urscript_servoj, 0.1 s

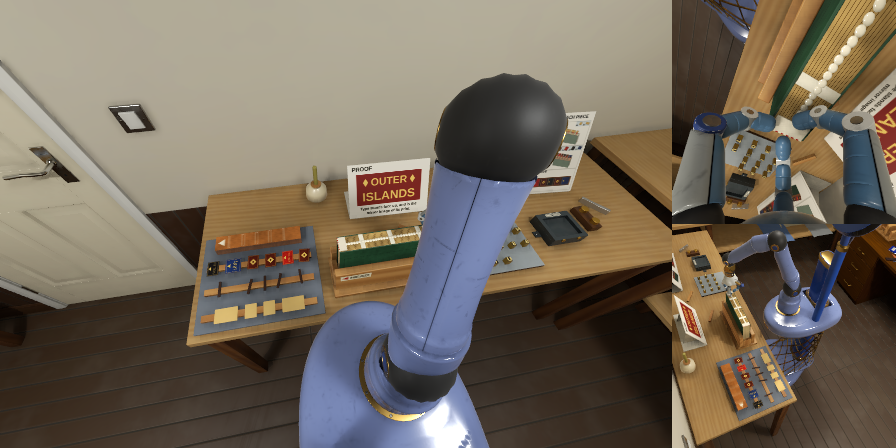R joints 6 17 -32 121 12 46 -45, 362 -210 1001, -1 1 -100, 100 -2 -1, 23, tips 0 -19 132, 18 8 133, -17 9 133. Torso joints 582. Base. Head -10 54. Camera 12 138 1596, 58 -10 -81, -18 -98 0
servoj([0.1062, 0.2903, -0.5670, 2.1196, 0.2163, 0.7960, -0.7852])
rq_move(215)
set_thumb([0.000, -0.019, 0.132])
set_index([0.018, 0.008, 0.133])
set_middle([-0.017, 0.009, 0.133])
set_torso([0.582])
set_base([0.000, 0.000, 0.0000])
set_head([-0.1762, 0.9410])

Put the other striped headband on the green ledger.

servoj([0.1091, 0.2936, -0.5662, 2.1198, 0.2187, 0.7930, -0.7888])
rq_move(243)
set_index([0.014, 0.008, 0.131])
set_middle([-0.012, 0.009, 0.131])
